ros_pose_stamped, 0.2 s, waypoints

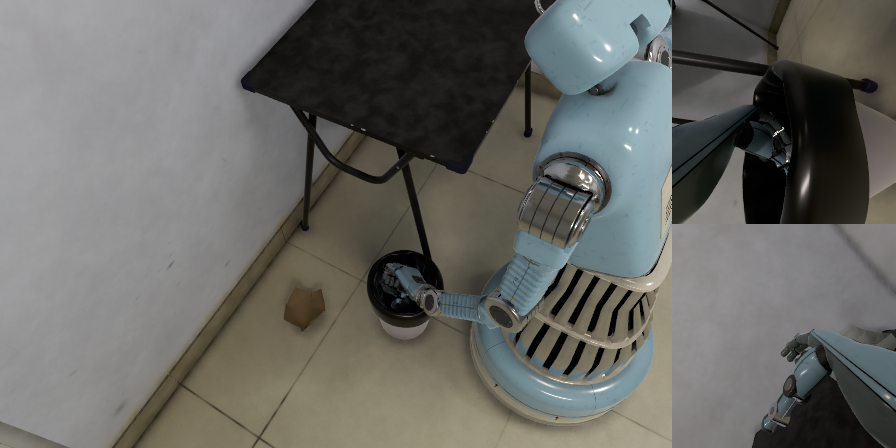R 520 -319 990, 49 86 -11, 85 -45 28, 108, tips 16 23 126, 25 155 127, 7 155 127, -11 156 122, -28 156 103. L 449 142 207, 34 44 -83, -64 76 14, 46, tips 16 -58 128, 25 -120 128, 7 -121 127, -11 -121 122, -28 -124 107. Camera 106 760 1728, 35 -41 -84, -84 -53 -9
right_pose: {position: {x: 0.5204, y: -0.3190, z: 0.9901}, orientation: {x: -0.583, y: -0.463, z: -0.619, w: 0.249}}
right_gripper: {position: 0.1080}
right_thumb: {thumb_x: 0.0161, thumb_y: 0.0228, thumb_z: 0.1263}
right_index: {index_x: 0.0249, index_y: 0.1553, index_z: 0.1273}
right_middle: {middle_x: 0.0065, middle_y: 0.1551, middle_z: 0.1273}
right_ring: {ring_x: -0.0114, ring_y: 0.1558, ring_z: 0.1225}
right_little: {little_x: -0.0280, little_y: 0.1559, little_z: 0.1030}
left_pose: {position: {x: 0.4489, y: 0.1420, z: 0.2073}, orientation: {x: -0.309, y: 0.906, z: 0.159, w: 0.243}}
left_gripper: {position: 0.0465}
left_thumb: {thumb_x: 0.0159, thumb_y: -0.0578, thumb_z: 0.1277}
left_index: {index_x: 0.0247, index_y: -0.1205, index_z: 0.1277}
left_middle: {middle_x: 0.0069, middle_y: -0.1210, middle_z: 0.1272}
left_ring: {ring_x: -0.0114, ring_y: -0.1209, ring_z: 0.1225}
left_little: {little_x: -0.0279, little_y: -0.1241, little_z: 0.1065}

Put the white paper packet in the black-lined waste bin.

right_pose: {position: {x: 0.5204, y: -0.3189, z: 0.9900}, orientation: {x: -0.584, y: -0.463, z: -0.618, w: 0.249}}
left_pose: {position: {x: 0.4412, y: 0.1401, z: 0.2496}, orientation: {x: -0.304, y: 0.907, z: 0.161, w: 0.244}}
left_gripper: {position: 0.0468}
left_thumb: {thumb_x: 0.0162, thumb_y: -0.0579, thumb_z: 0.1277}
left_index: {index_x: 0.0247, index_y: -0.1207, index_z: 0.1277}
left_middle: {middle_x: 0.0069, middle_y: -0.1211, middle_z: 0.1271}
left_ring: {ring_x: -0.0116, ring_y: -0.1209, ring_z: 0.1226}
left_little: {little_x: -0.0279, little_y: -0.1243, little_z: 0.1066}
